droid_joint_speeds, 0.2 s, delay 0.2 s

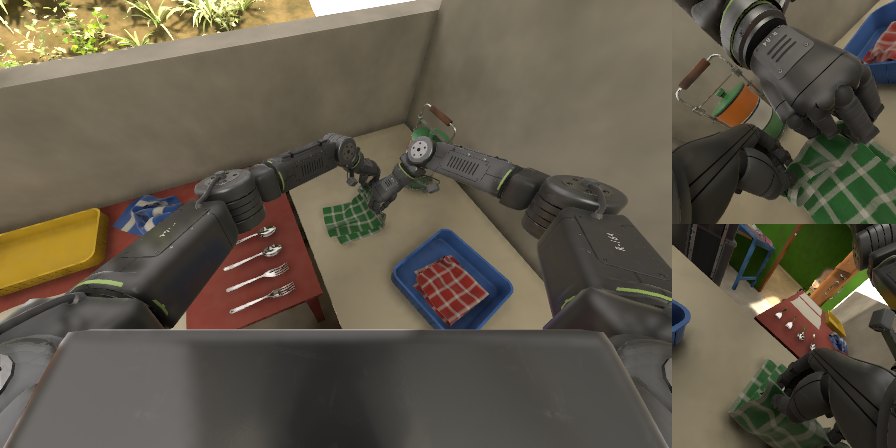R joints 67 36 -89 72 116 -66 -89, 503 -136 911, -1 1 -100, -37 93 1, 0, tips 14 35 103, 19 48 105, 4 47 104, -8 36 47, -18 35 43. L joints 65 0 -81 46 84 -44 -31, 591 -102 911, 1 0 -100, -36 93 -1, 0, tips 14 -34 103, 19 -47 105, 5 -45 104, -9 -36 47, -18 -35 42. Torso joints 828. Base. Head 0 60. Camera 122 -1 1481, 50 0 -87, 0 -100 0

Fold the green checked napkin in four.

[-0.02, -0.07, -0.10, 0.08, -0.04, 0.19, 0.18, 1.00, 0.000, 0.000, 0.000, 0.000, 0.000, 0.000, 0.000, 0.000, 0.000, 0.000, 0.000, 0.000, 0.000, 0.000, 0.000, -0.07, 0.22, -0.01, 0.26, -0.06, 0.03, 0.05, 1.00, 0.000, 0.000, 0.000, 0.000, 0.000, 0.000, 0.000, 0.000, 0.000, 0.000, 0.000, 0.000, 0.000, 0.000, 0.000, -0.002, 0.000, 0.000, 0.00, 0.00, 0.00]
